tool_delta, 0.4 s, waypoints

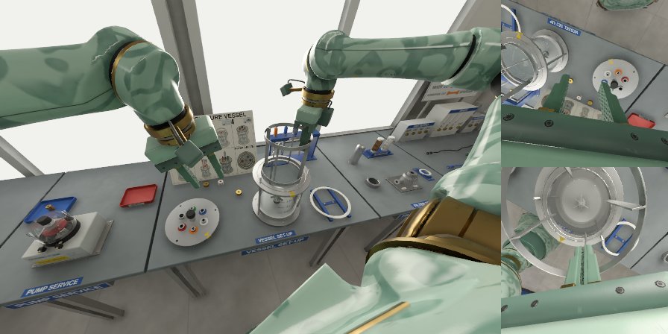R 150 270 395, -1 100 0, 54 1 84, 2. L -92 253 252, 20 97 13, -92 23 -31, 45. Base. Head -34 42. Camera 1412, 0 67 75, 100 0 0

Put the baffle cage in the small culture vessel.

R499500604500500500498 L500500500 B500500500
